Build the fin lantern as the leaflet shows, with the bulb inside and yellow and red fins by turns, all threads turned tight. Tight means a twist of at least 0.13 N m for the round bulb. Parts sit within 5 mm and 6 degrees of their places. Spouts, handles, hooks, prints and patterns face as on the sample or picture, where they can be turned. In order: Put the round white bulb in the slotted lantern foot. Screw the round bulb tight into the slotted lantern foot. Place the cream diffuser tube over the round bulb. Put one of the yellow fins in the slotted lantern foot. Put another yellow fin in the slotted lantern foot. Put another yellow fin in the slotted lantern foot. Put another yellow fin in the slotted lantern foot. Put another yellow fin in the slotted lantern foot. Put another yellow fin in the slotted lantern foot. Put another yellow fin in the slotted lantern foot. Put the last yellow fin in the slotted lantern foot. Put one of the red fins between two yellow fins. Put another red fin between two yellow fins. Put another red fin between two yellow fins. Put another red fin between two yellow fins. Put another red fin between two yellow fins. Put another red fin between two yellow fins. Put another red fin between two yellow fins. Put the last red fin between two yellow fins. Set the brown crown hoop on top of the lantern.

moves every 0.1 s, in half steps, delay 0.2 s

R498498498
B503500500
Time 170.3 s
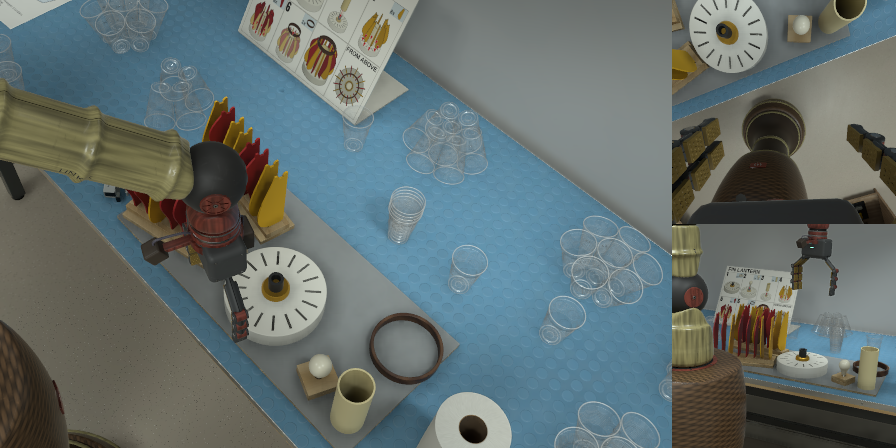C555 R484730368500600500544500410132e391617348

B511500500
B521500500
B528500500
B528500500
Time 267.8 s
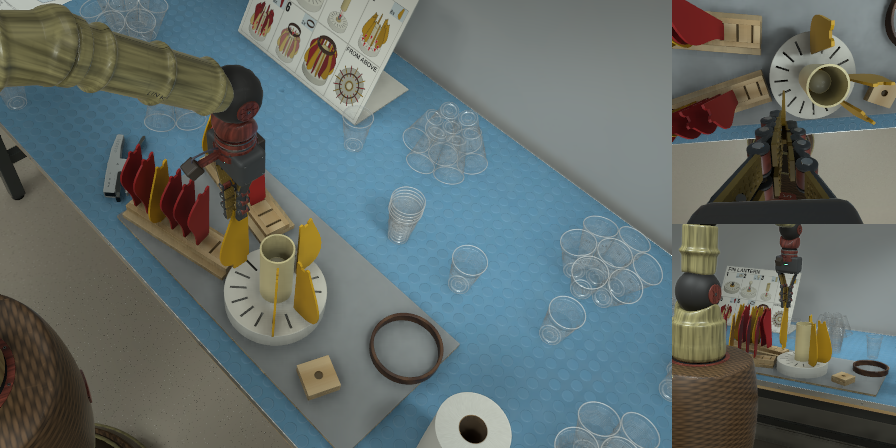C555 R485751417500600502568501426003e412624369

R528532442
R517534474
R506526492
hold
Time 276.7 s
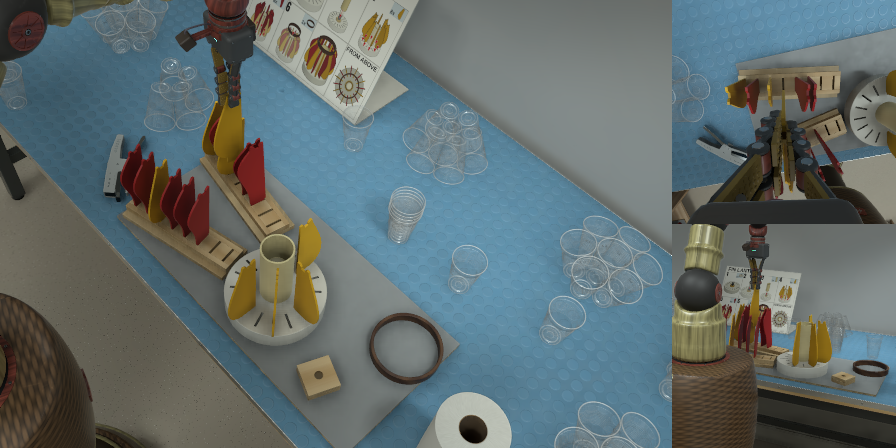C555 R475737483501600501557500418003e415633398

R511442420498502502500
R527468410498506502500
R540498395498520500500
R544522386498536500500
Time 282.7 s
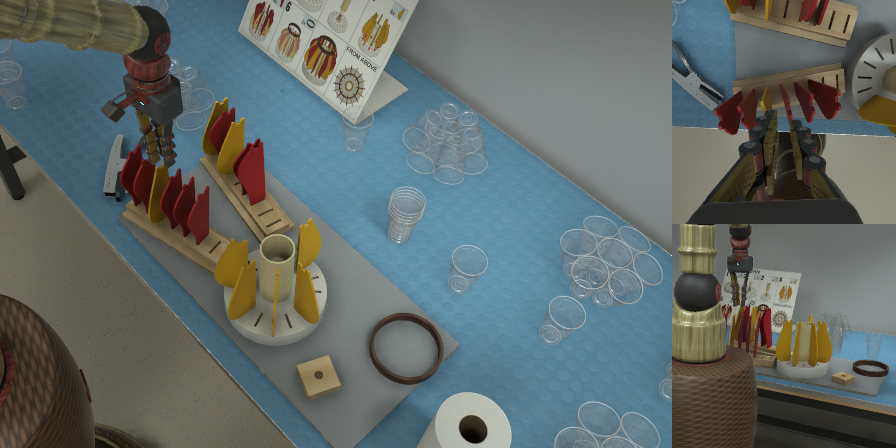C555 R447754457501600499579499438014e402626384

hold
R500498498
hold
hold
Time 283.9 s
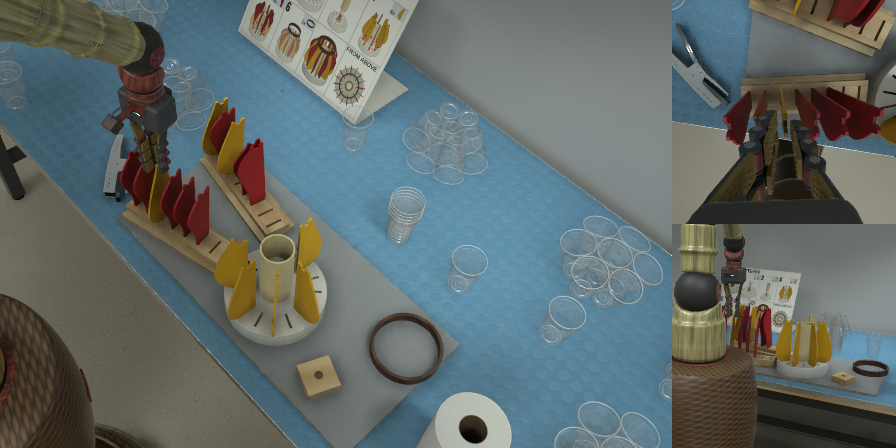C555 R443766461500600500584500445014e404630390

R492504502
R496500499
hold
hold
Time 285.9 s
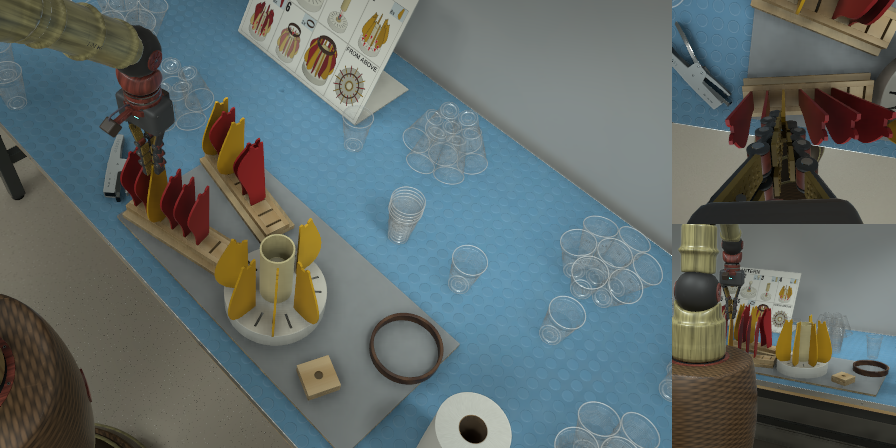C555 R442767462500600500584500445003e404631392

R501392496
R502376491
R506366488
R509364484
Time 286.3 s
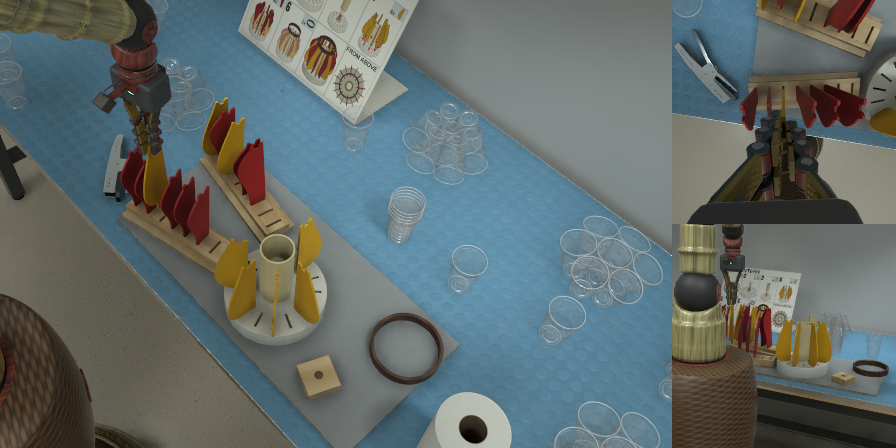C555 R442747461500600500584500445003e399624382

R517366476
R527370467
R541384454500496500500
R557400442500490500500
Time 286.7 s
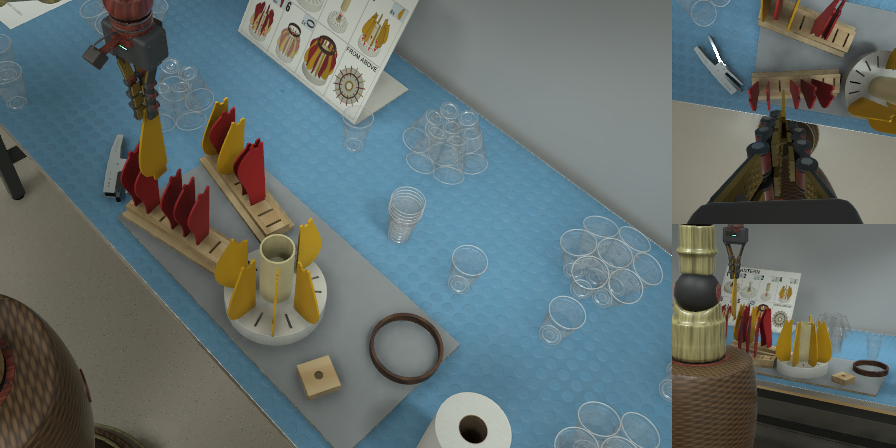C555 R445721457500600500584500445003e394619371

R578424435498476500500
R597446431498460500500
R612470432498446500500
R619488434500436500500
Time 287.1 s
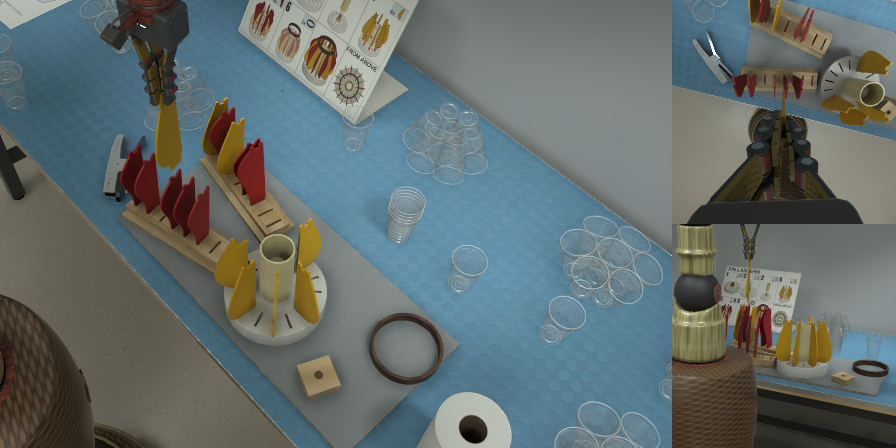C555 R457706447500600501589501455003e393617366

R621502438500426498500
R622510440500420498500
R621516438499414496500
R621522438500410498500
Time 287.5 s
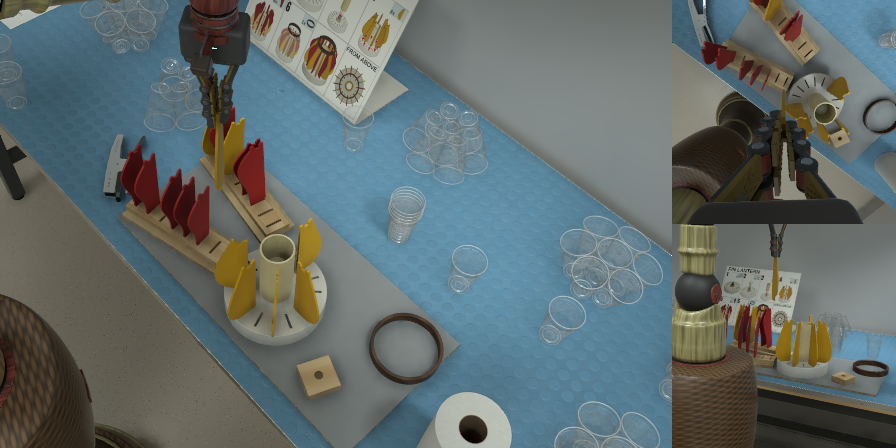C555 R483704433499600501600501506003e404619368

R619532438500408498500
R616544441500408498500
R603560446500414498500
R586574456500420498500
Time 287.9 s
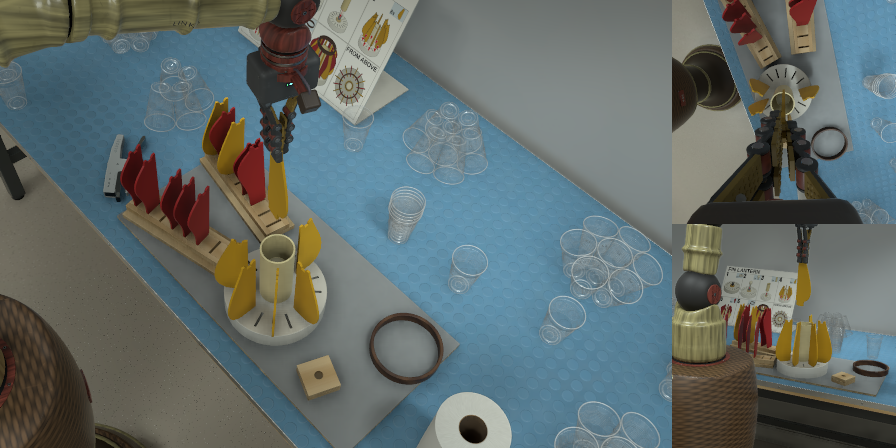C555 R504709423498600500582501557003e415622370

R563596469502424498500
R539614483502426498500
R519628494500434498500
R507632503500442498500
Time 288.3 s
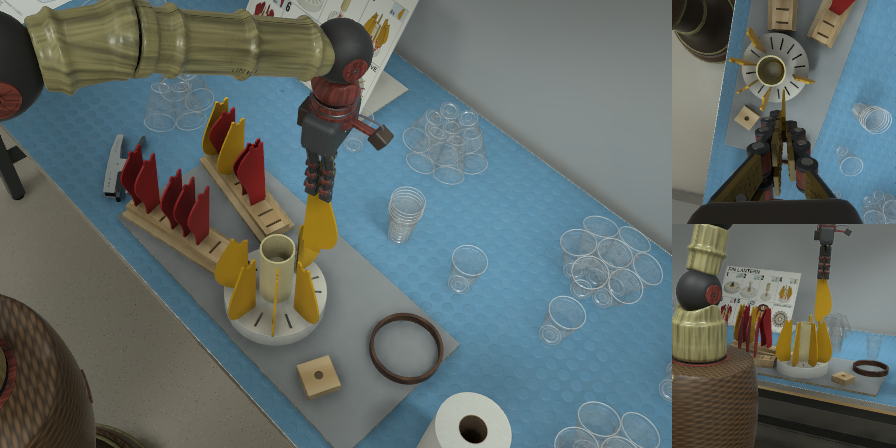C555 R521728416499600500535500594003e430630372

R499622504502456498500
R495606503502470498500
R494578501502484500500
R494554499500494500500
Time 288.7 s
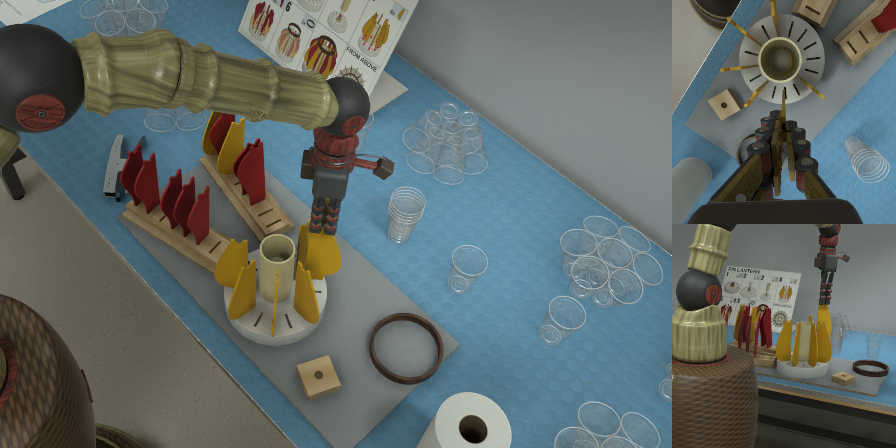C555 R522752417500600500505500600003e437637376

R498526498
R500508498
hold
hold
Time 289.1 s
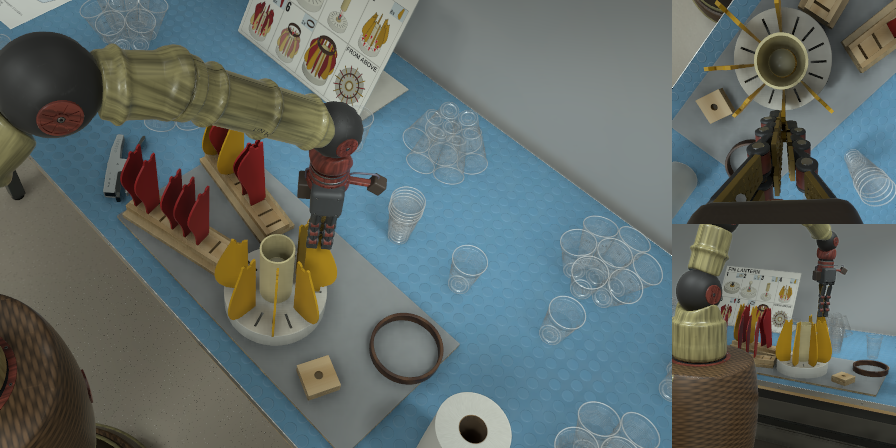C555 R522760417500600499502501600003e439639377

hold
R502498498
R503502497500498500500
R502504498
R500508498
R498508498
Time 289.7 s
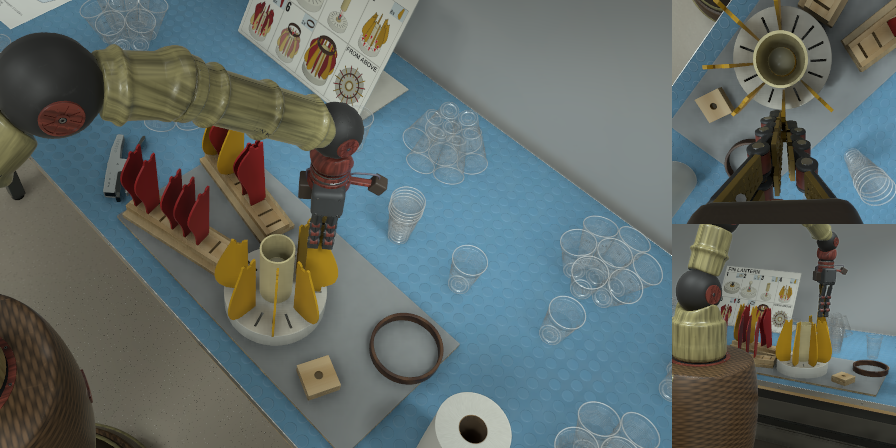C555 R522760417500600499501501600003e440640378

R497510497
R499508496
R499510496
R499508496
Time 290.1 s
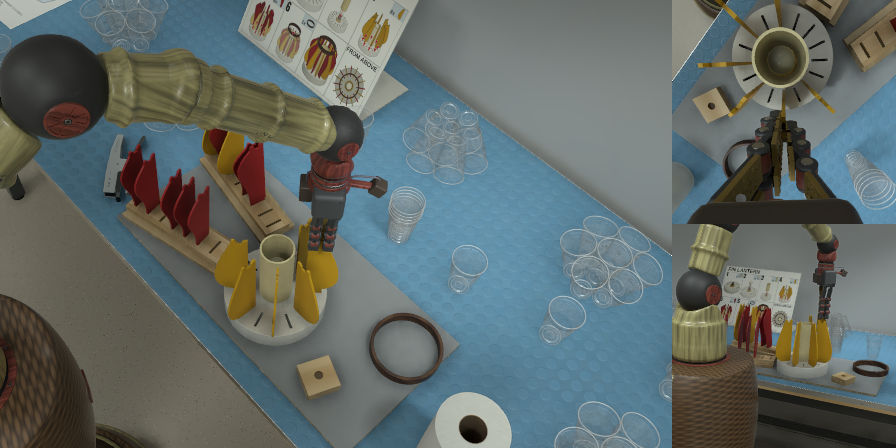C555 R522762418500600499501501600003e441640378

R498508498
R498508498
R498508498
R499504496
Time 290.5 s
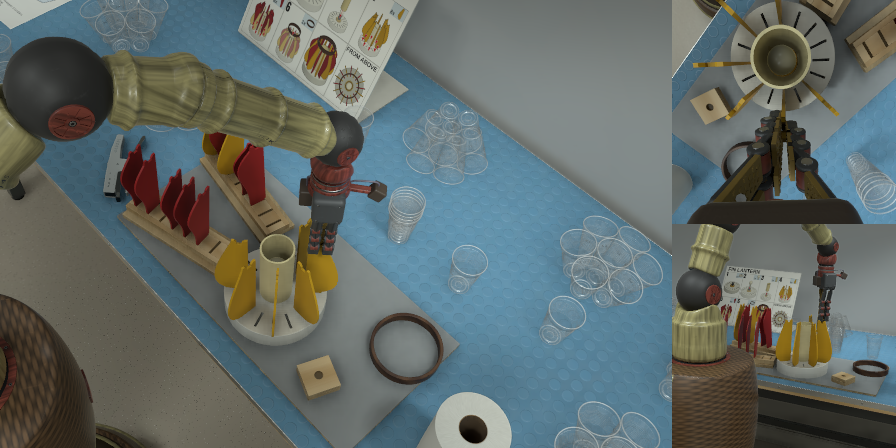C555 R522765418500600499501501600003e442642379

R499502496
hold
hold
R500498498
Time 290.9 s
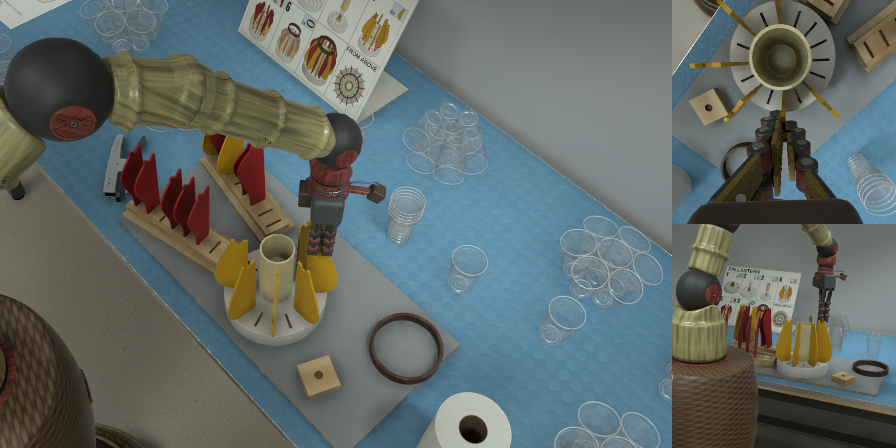C555 R522766418500600499501501600003e442642379

hold
hold
hold
R497496497
hold
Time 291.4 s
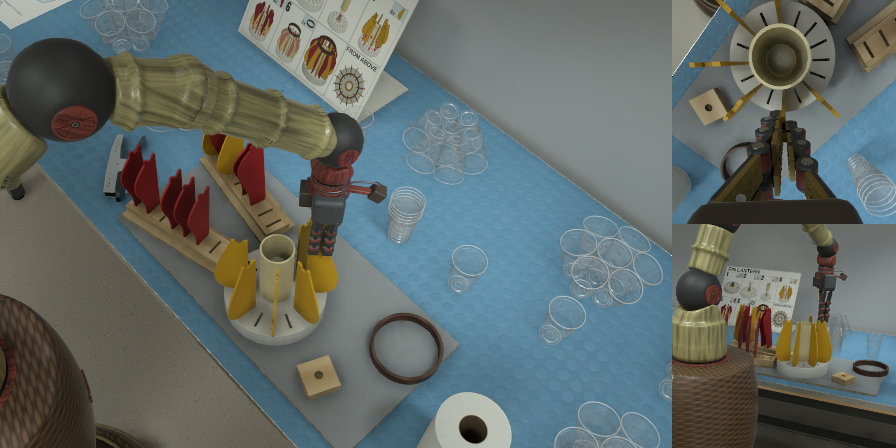C555 R523766418499600499501501600003e442642379

hold
R500496498
R500496498500500500510
R500496498500500500508
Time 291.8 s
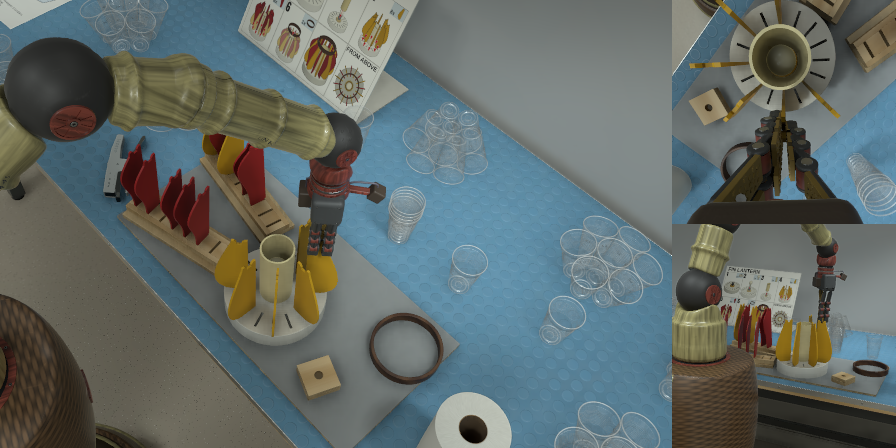C555 R522766418500600499501501600003e442642379

hold
hold
hold
hold
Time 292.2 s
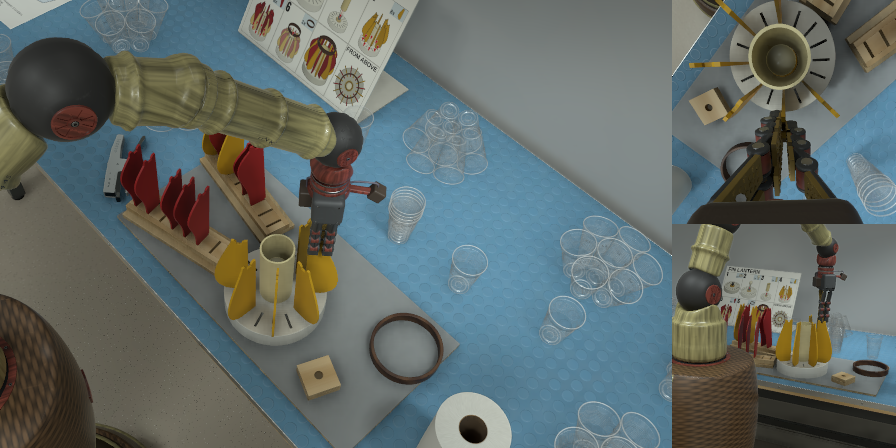C555 R523766418500600499501501600003e442642379

hold
R499488496
R499474496502500500500
R496448501
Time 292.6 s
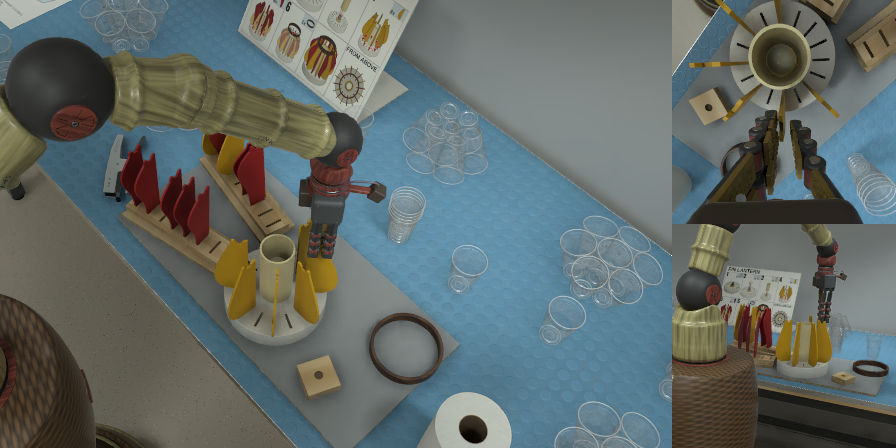C555 R523765418500600499501501600014e442642379

R490428508500498500500
R472434541500490500500
R454460576500480500500
R437488602500474500500
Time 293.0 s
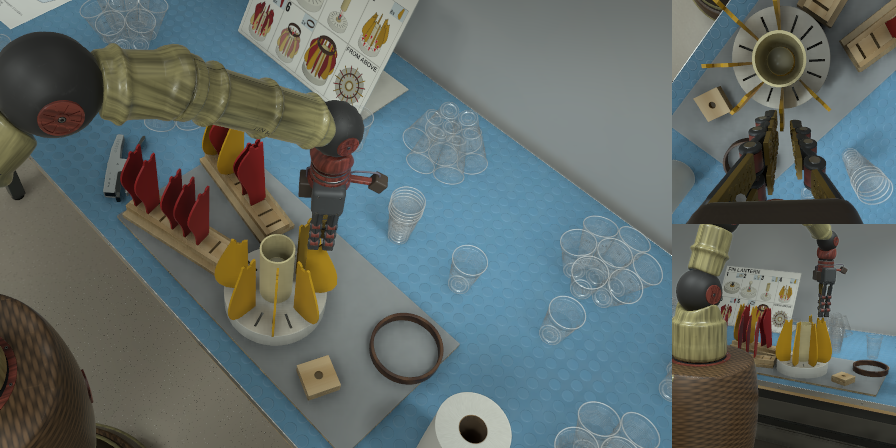C555 R521755419500600500500500600014e437637378

R433498611500474500500
R433500611500474502500
R432498608500474502500
R431498606502474502500
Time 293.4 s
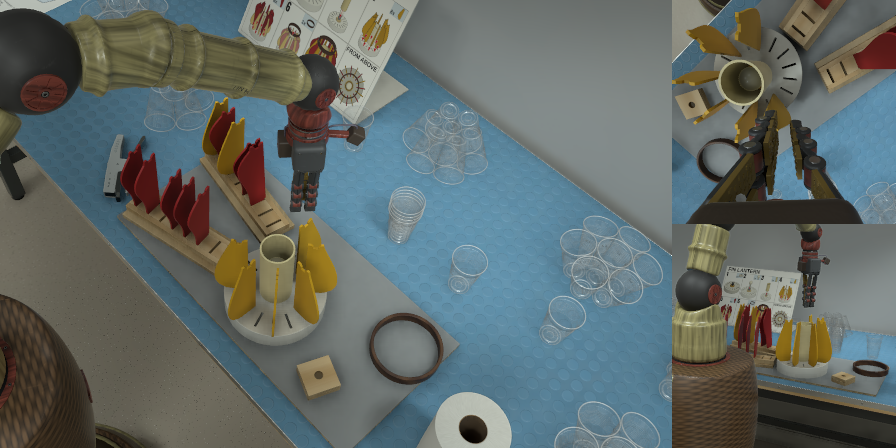C555 R511752437501600499485501599014e433637384

R434498607502474500500
R434498607502474500500
R434500607502474502500
R434498607502474502500
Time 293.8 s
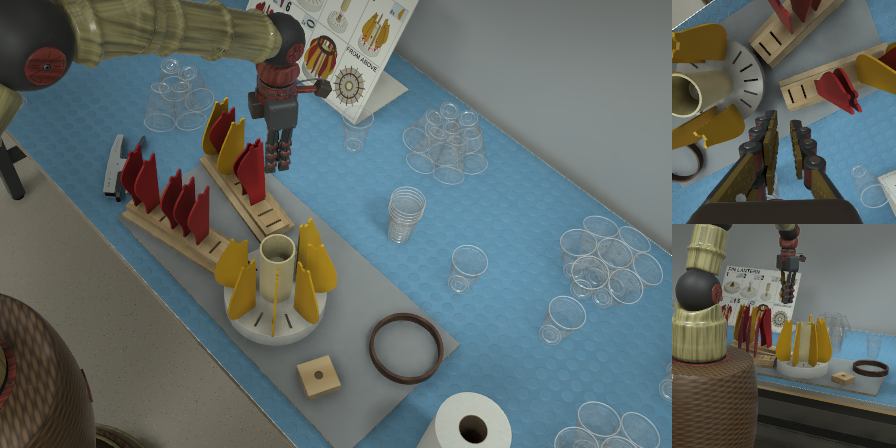C555 R496753462500600499466501594014e428640397

R435500603502474502500
R441504591502476500500
R451512575502482500500
R469520546502488502500
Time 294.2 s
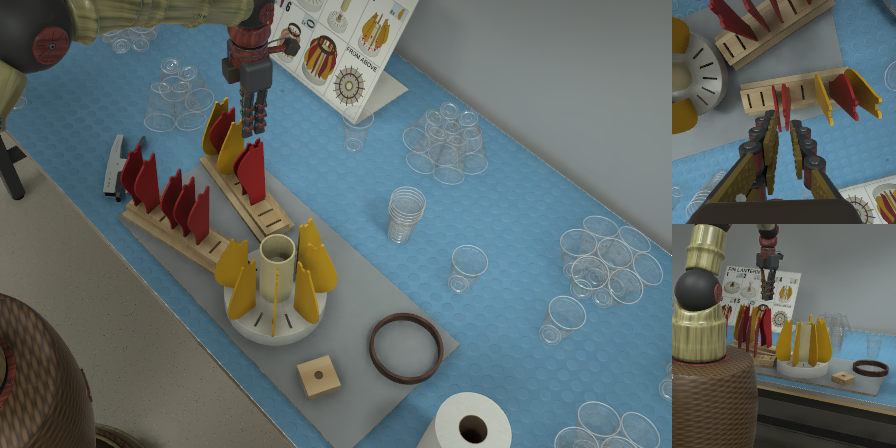C555 R485753481500600499451501587014e425643405

R484522522502494502500
R497516503
hold
hold
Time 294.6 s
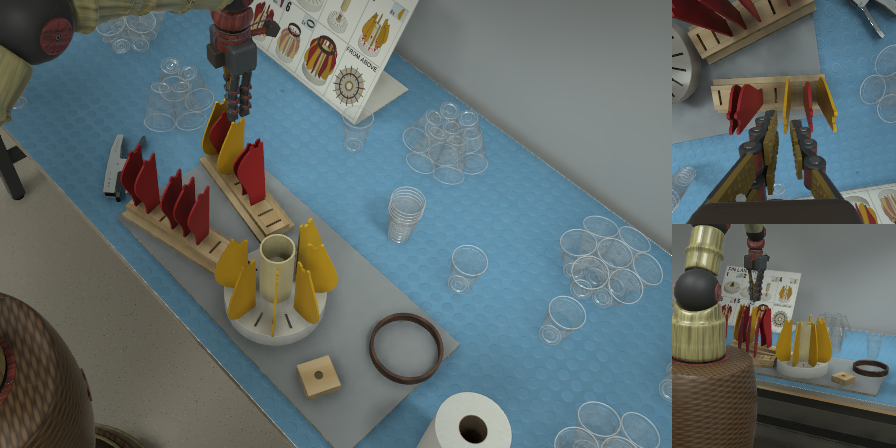C555 R478757493500600499443501582014e424648412

hold
hold
R500510498
R502524498
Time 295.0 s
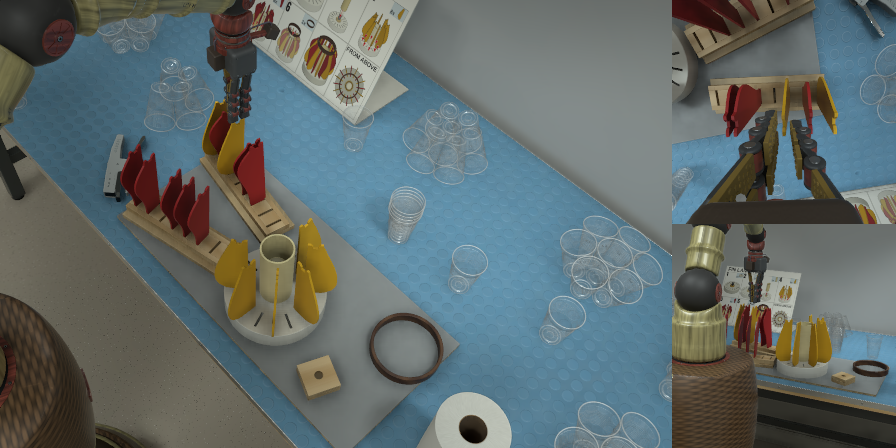C555 R478758493500600500443500582014e424648413

R500530498
R498522500
R494518501
R492518502
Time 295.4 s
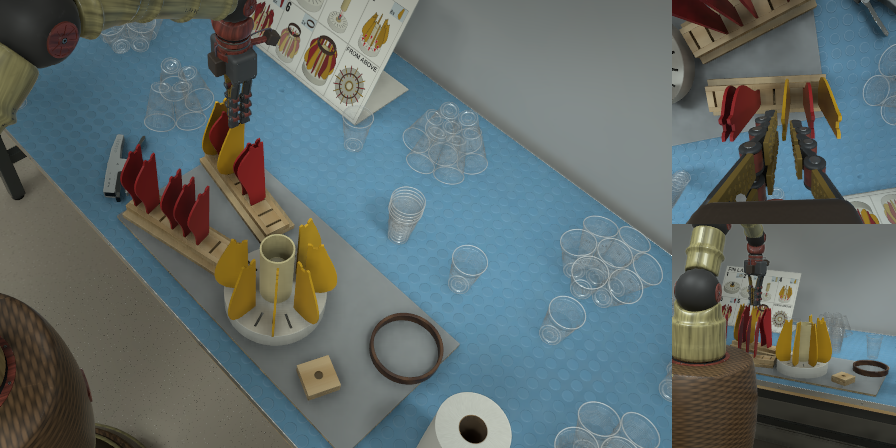C555 R478763493500600500443500582014e425650414

R491516504
R492510508
R493504506
hold
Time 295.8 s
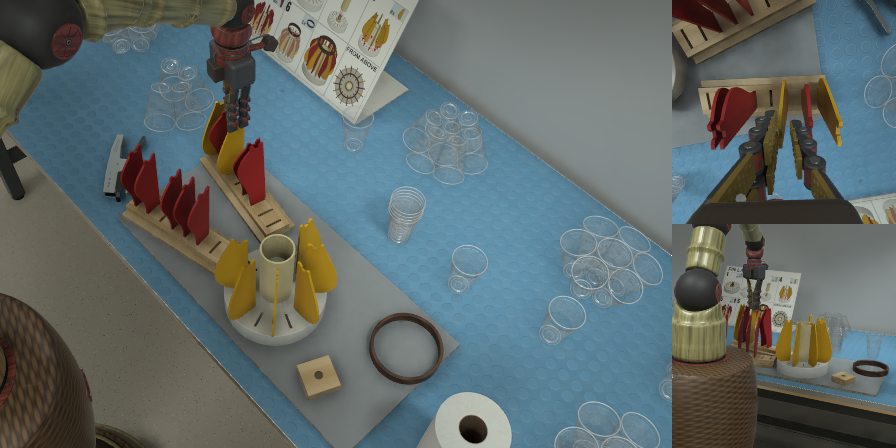C555 R477767495500600500443500582014e425652416

hold
hold
hold
R499496496500500500486
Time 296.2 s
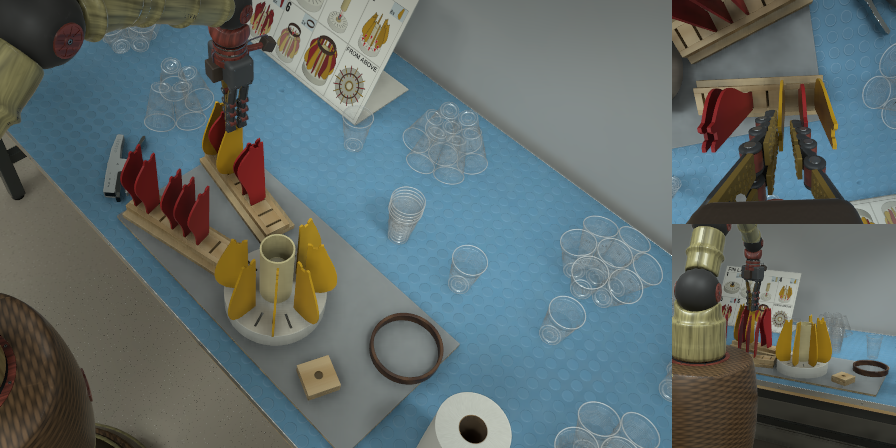C555 R476768495500600500443500582014e425652416

hold
hold
hold
hold
hold
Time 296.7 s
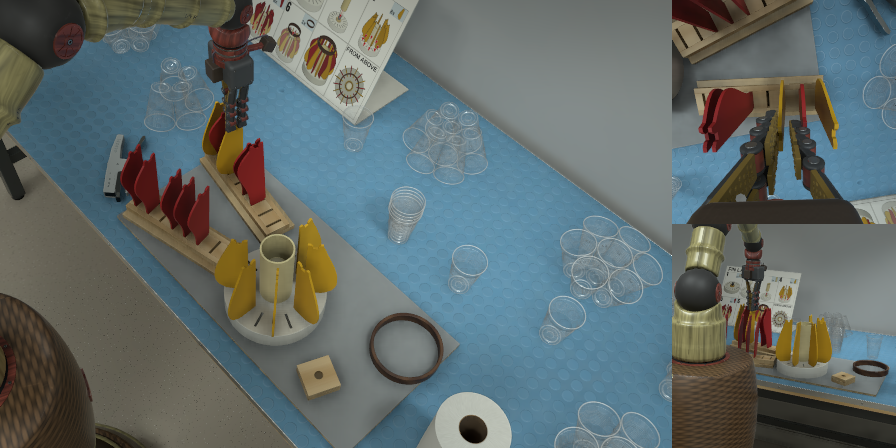C555 R477768495500600500443500582010e425652416

hold
hold
hold
hold
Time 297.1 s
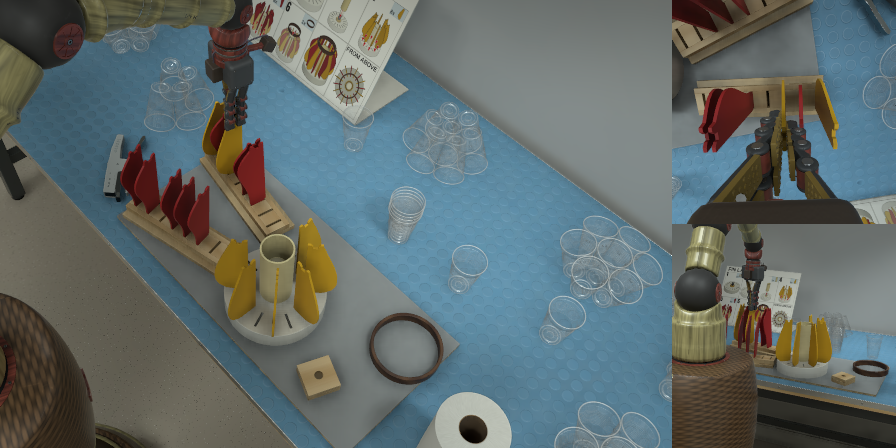C555 R477768495500600500443500582004e425652416

hold
R500484498
R500468498
R497442495500502500500
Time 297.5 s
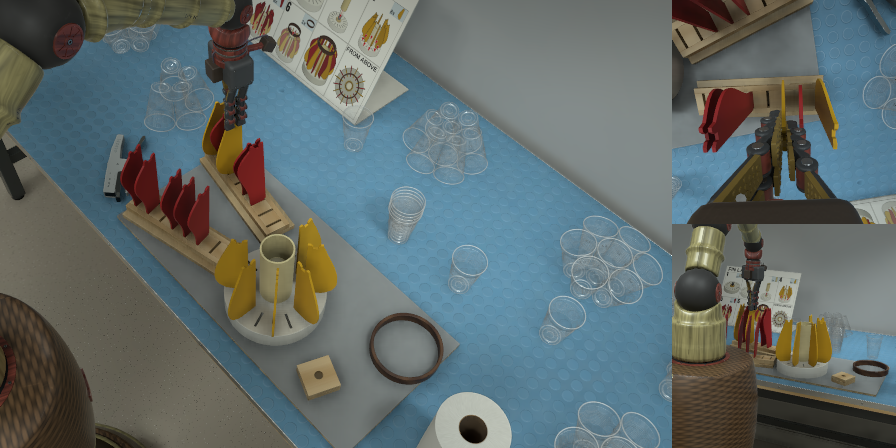C555 R477768495500600500443500582003e425652416

R493422489500508500500
R484406475500524500500
R472400459500544500500
R461410435500564500500
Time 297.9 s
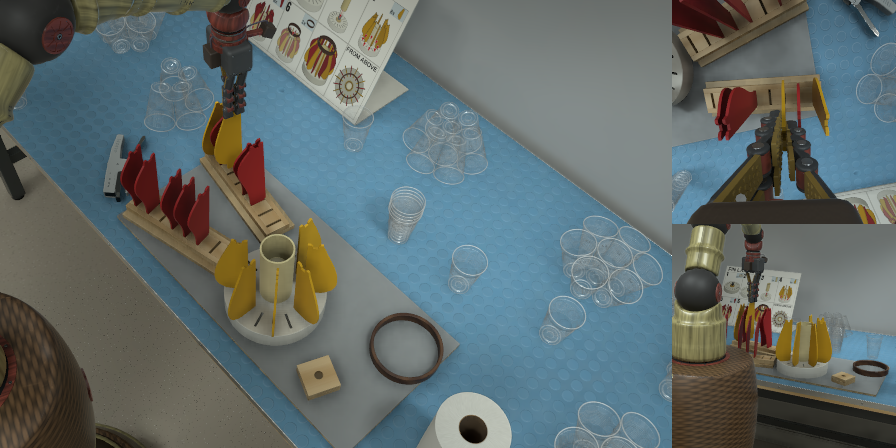C555 R476756494500600500446500584003e423648414

R453420418500580500500
R461436410498582500500
R477446415498578500500
R505470421497574503500
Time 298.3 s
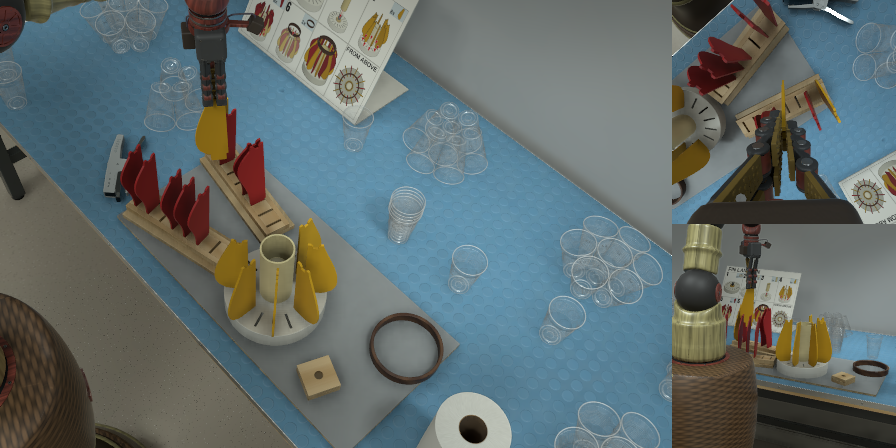C555 R468740481501600501489499599003e415635401

R528490422498572502500
R546514414498572502500
R556530403498574500500
R559542397498562498500
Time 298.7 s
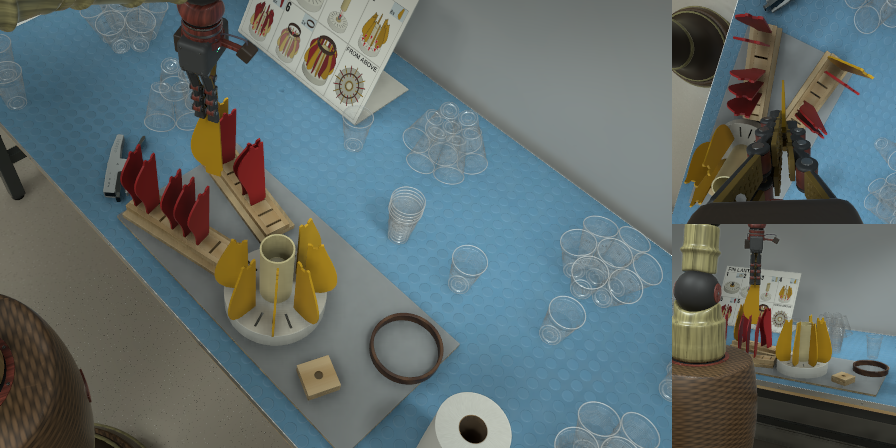C555 R471736464499600500545500590003e411628387

R557550397500542498500
R554554402500522498500
R551554407
R544554421
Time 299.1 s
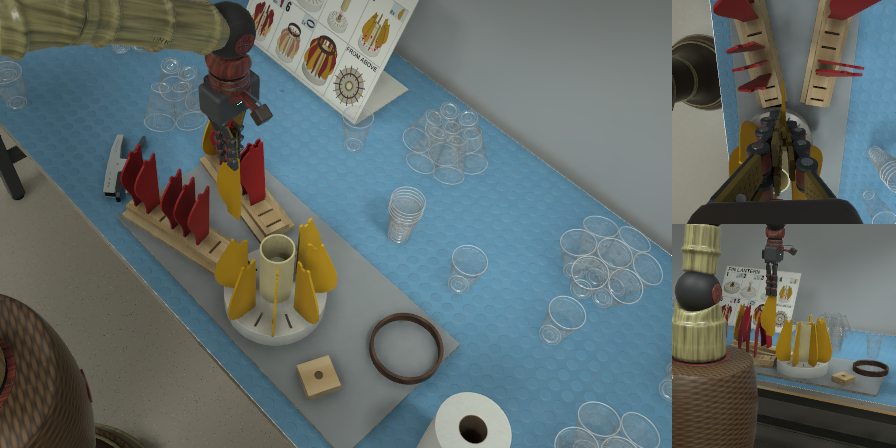C555 R483746444499600501571500570003e415628381

R533550437
R518542461
R506532482
R499518494
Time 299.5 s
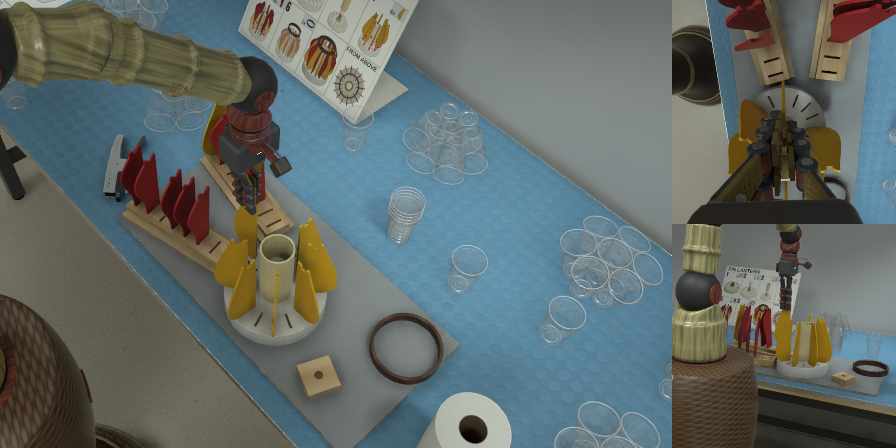C555 R490757431499600500572500570003e421630379

hold
hold
hold
hold
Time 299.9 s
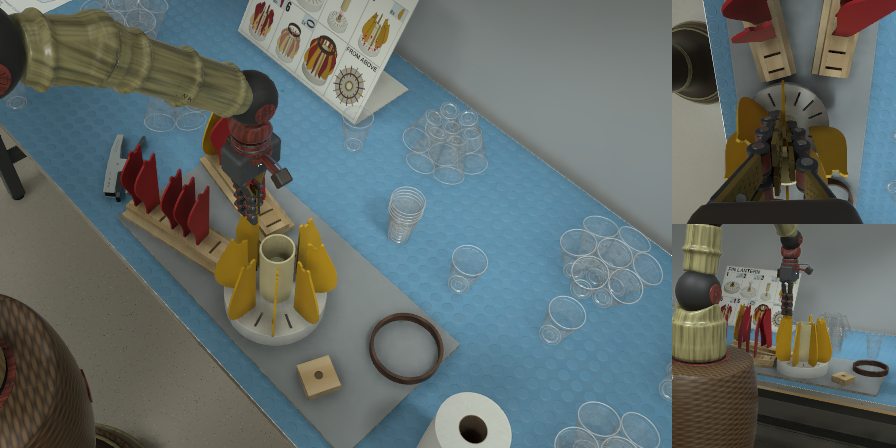C555 R490759431500600500572500570003e421631379

R500498498
R500502500
R500506500
R500508498
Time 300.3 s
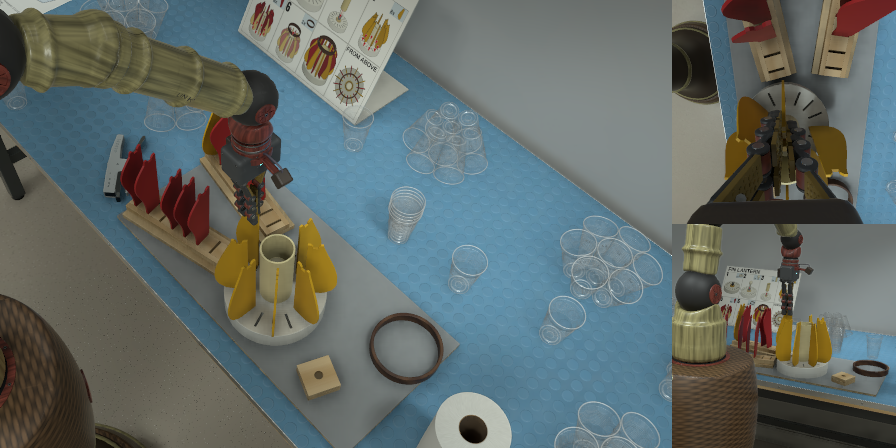C555 R490759431500600500572500570003e421631379

R497508497
R497508497
R497508497
R499508496
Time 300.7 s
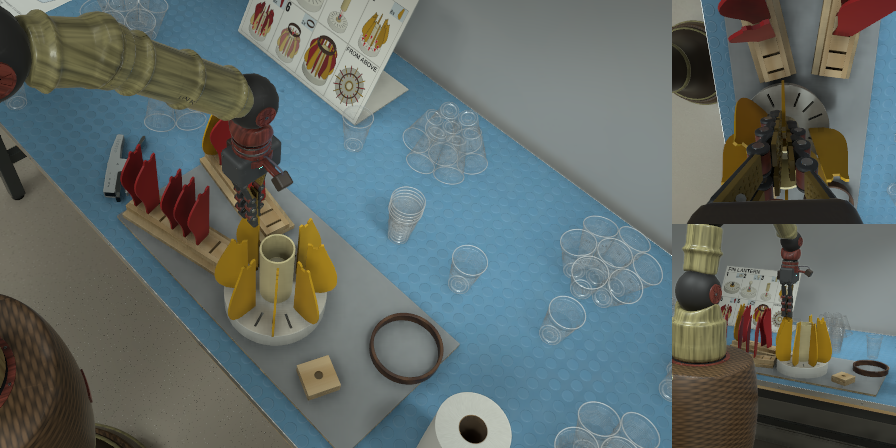C555 R490762431500600500572500570003e422632380

R499506496
R500506498
R500508498
R500508498
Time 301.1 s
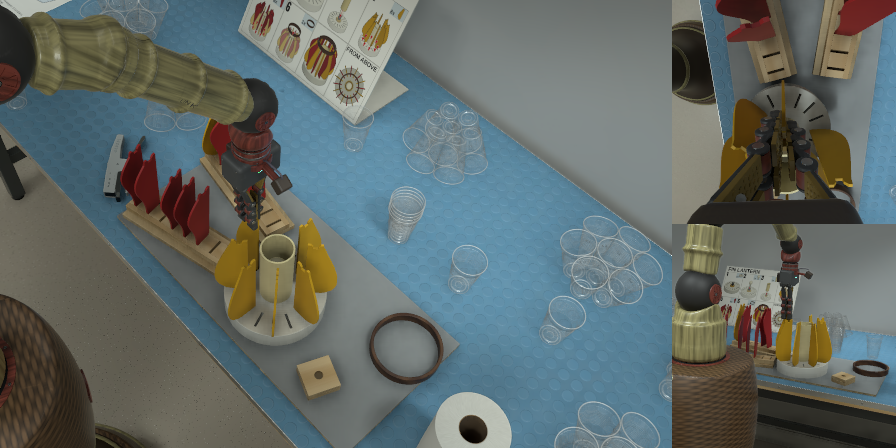C555 R490764431500600500572500570003e423633381

R499506496
hold
R497500497
hold
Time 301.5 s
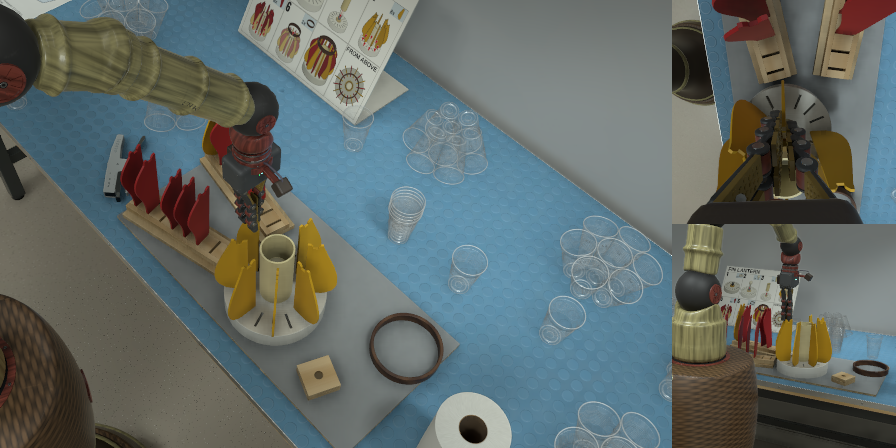C555 R491766431500600500572500570003e424633381

hold
R499500496500500500510
R499500496500500500508
hold
hold
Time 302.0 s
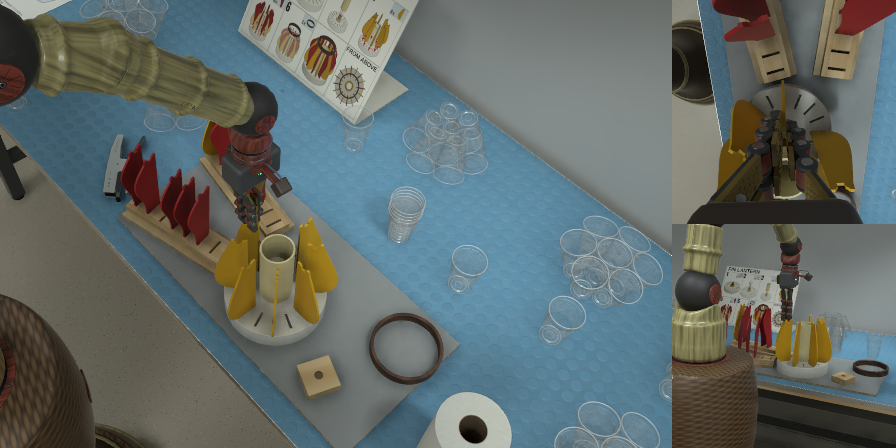C555 R490766431500600500572500570003e424633381

hold
hold
hold
R500484498
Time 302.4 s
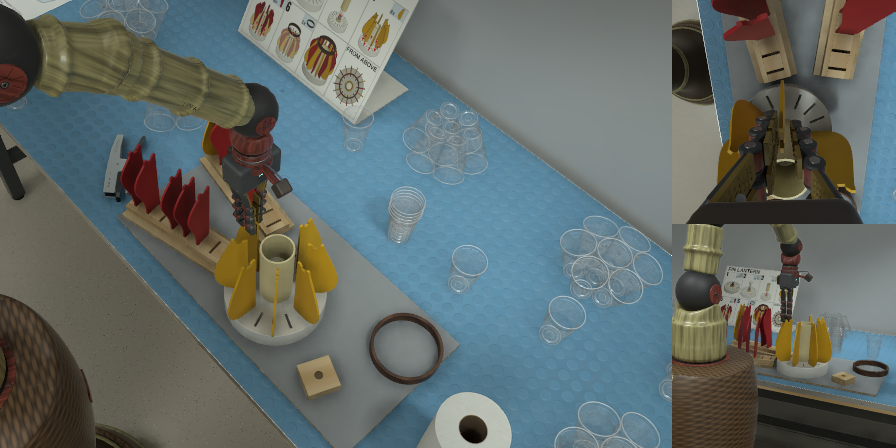C555 R491766431500600500572500570014e424634381

R500466498
R497440505500496500500
R493424516500490500500
R483436553500472500500
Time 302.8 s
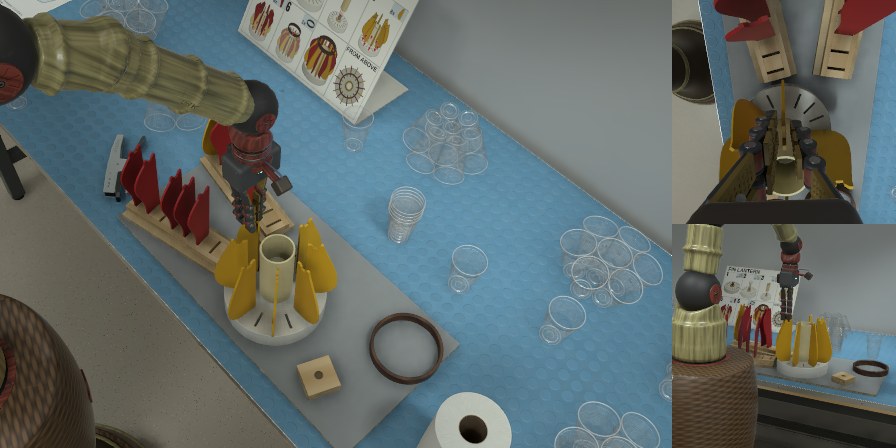C555 R491764431500600500572500570014e423633380

R472466592500450500500
R464492621500434502500
R463500629500430502500
R463500627502430502500
